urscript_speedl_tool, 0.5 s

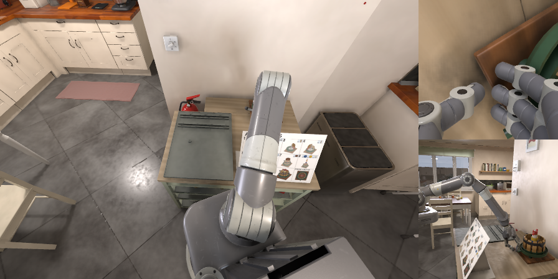R 358 873 792, 22 91 34, 49 -41 77, 8, tips 0 -16 176, 30 17 179, 0 14 179, -30 15 179. Base. Camera 908, 0 81 58, 100 0 0

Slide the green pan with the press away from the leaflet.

speedl(in_tool([0.001, -0.041, -0.032, 0.00, 0.00, 0.00]), a=5)
rq_move(180)
set_thumb([0.000, 0.000, 0.000])
set_index([0.000, -0.006, -0.001])
set_middle([0.000, -0.003, -0.001])
set_ring([0.000, 0.000, 0.000])
set_base([0.000, 0.000, 0.000])
